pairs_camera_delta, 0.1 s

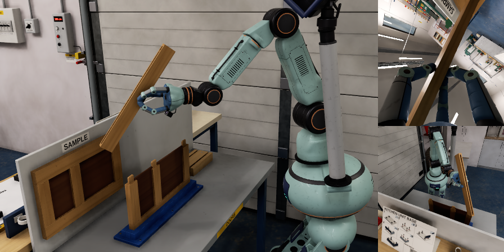R -164 -86 1364, -94 11 -32, 33 36 -87, 12, tips 0 -19 146, 6 10 142, -5 10 142. Base. Camera 839, -4 -94 -33

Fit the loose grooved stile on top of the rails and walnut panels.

position x=-3 y=+12 z=+9 rotation rx=+7.4 ry=+1.8 rz=-5.9 grip=+14 thumb thumb_x=+0 thumb_y=+34 thumb_z=-22 index index_x=-26 index_y=-22 index_z=-27 middle middle_x=+27 middle_y=-23 middle_z=-28 | base forward=+0 left=+0 turn_left=+0.0
